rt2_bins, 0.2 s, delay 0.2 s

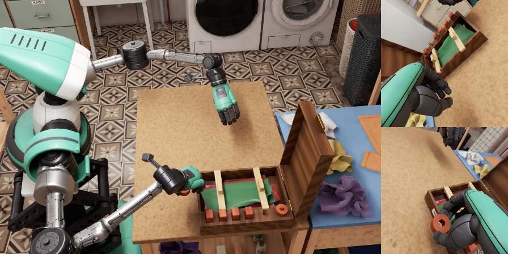R 433 -293 133, -11 17 -98, 83 56 0, 30, tips 15 24 124, 21 70 125, 4 68 125, -12 63 121, -28 65 110. L 643 -30 141, 24 -8 -97, 9 99 -6, 4, tips 15 -38 125, 21 -56 125, 4 -56 125, -12 -57 121, -27 -59 109. Base. Camera 333 -1077 1171, 12 71 -70, 98 -20 -4

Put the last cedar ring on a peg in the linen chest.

0 140 121 128 128 128 100 214 128 128 128 128 128 128 128 128 128 128 128 128 128 128 128 128 128 128 128 128 128 245 128 128 128 128 128 128 128 128 128 128 128 128 128 128 128 128 128 128
